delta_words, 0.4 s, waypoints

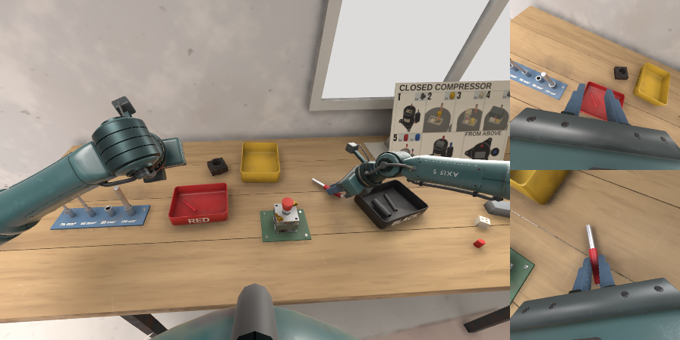R 248 508 472, -40 83 39, 71 1 71, 14. L -205 309 370, -20 69 69, 96 1 28, 37. Base. Head 0 42. Camera 524, 0 67 74, 100 0 0

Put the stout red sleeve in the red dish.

R left 3 up 27 near 1 ccw 1 close 14 L right 4 up 2 near 1 tipaway 2 tipright 7 B500500500
